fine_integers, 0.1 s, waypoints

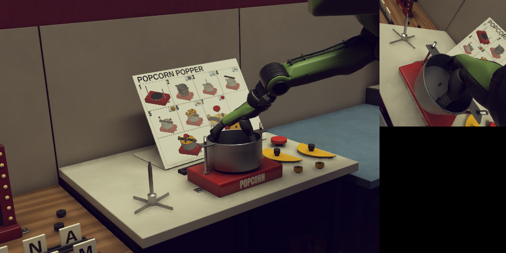R 289 -309 88, -1 0 -100, 95 -31 -1, 96, tips 13 -8 122, 21 118 116, 4 112 119, -10 115 115. Base. Camera 203 945 528, 16 -95 -28, -99 -15 -5
28900,-30856,8847,-25390,-18426,80,9600,1344,-765,12207,2057,11786,11597,444,11175,11898,-1027,11530,11483,0,0,0

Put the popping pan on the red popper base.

28890,-30867,8939,-25435,-18513,127,9600,1488,-2654,11453,2089,12082,11497,364,12204,11505,-1285,12305,11125,5,0,-8
